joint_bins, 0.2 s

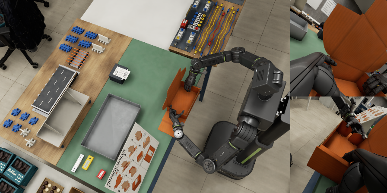R joints 43 37 -55 89 84 -67 -45, 480 -107 35, -10 1 -99, 14 99 0, 53, tips 12 6 105, 18 72 105, 4 72 105, -10 72 102, -22 77 91. L joints 14 40 -37 88 139 -28 -18, 503 105 73, -4 -99 -16, -100 4 -1, 56, tips 12 6 103, 12 -89 103, 5 -36 62, -8 -34 56, -18 -32 51. Torso joints 783. Base. Camera 266 788 1853, 25 -34 -91, -90 -44 -8

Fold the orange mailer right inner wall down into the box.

145 136 126 143 138 119 145 168 128 128 128 128 128 128 128 128 128 128 128 128 128 126 128 127 130 129 130 128 128 128 176 128 128 128 128 129 128 128 128 128 128 128 128 128 128 128 128 128 128 128
